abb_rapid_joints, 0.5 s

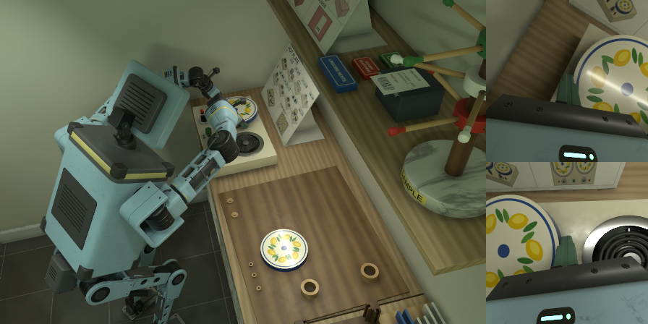R joints 138 0 -107 63 -105 74 82, 704 -6 78, 55 -15 -82, -26 -97 0, 0. L joints 126 31 -84 69 -107 65 28, 759 212 84, 55 -11 -83, -22 -98 -1, 0. Torso joints 281. Base. Camera -317 -1222 1420, 45 55 -70, 74 -67 -6
T_ROB_R: MoveAbsJ [138.2,0.2,-106.8,63.3,-105.2,74.2,82.1], vmax, fine, tool0;
T_ROB_R: g_MoveTo 0.0;
T_ROB_L: MoveAbsJ [125.9,31.4,-84.3,69.2,-107.2,65.4,27.6], vmax, fine, tool0;
T_ROB_L: g_MoveTo 0.0;
Set_torso [280.6];
Set_base [0.0,0.0,0.0];

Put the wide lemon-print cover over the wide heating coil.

T_ROB_R: MoveAbsJ [138.3,1.4,-106.7,65.0,-105.5,73.3,82.3], vmax, fine, tool0;
T_ROB_L: MoveAbsJ [125.5,31.8,-83.7,68.7,-106.0,64.9,25.8], vmax, fine, tool0;
T_ROB_L: g_MoveTo 0.4;
